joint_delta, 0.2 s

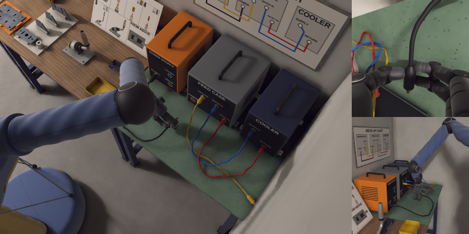R joints -31 119 -2 120 -76 -14 67, 464 -761 877, -14 -55 -83, 38 74 -55, 15, tips 0 -21 158, 15 15 159, -15 18 160. Torso joints 639. Base. Camera -155 -974 2281, 43 13 -90, 28 -96 -1

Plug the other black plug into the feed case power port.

R429544534490492483500486t500512494i500490495m500490495 B500500500
